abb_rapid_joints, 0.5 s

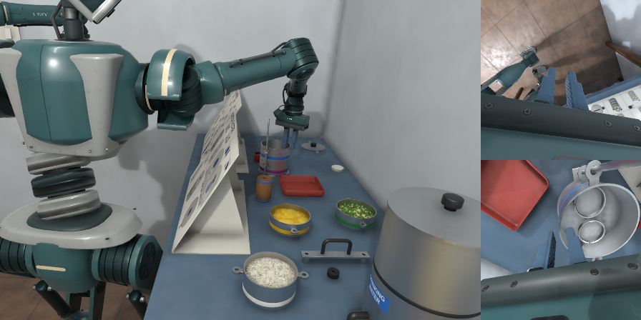R joints -57 120 27 74 -62 64 26, 470 -517 120, 1 2 -100, 47 88 2, 18. L joints 128 46 -114 98 -64 92 101, 451 232 320, -1 0 -100, 80 -59 -1, 18. Torso joints 362. Base. Camera -694 -424 521, 92 7 -38, 9 -99 5
T_ROB_R: MoveAbsJ [-56.9,119.7,27.0,73.6,-61.9,64.0,25.9], vmax, fine, tool0;
T_ROB_R: g_MoveTo 18.5;
T_ROB_L: MoveAbsJ [127.9,45.9,-113.6,98.2,-64.0,91.9,100.7], vmax, fine, tool0;
T_ROB_L: g_MoveTo 17.8;
Set_torso [361.7];
Set_base [0.0,0.0,0.0];

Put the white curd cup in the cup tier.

T_ROB_R: MoveAbsJ [-38.0,112.5,22.0,79.3,-67.9,75.9,24.9], vmax, fine, tool0;
T_ROB_R: g_MoveTo 23.5;
T_ROB_L: MoveAbsJ [128.0,45.8,-113.6,98.2,-63.9,91.9,100.8], vmax, fine, tool0;
Set_base [0.1,0.1,0.0];
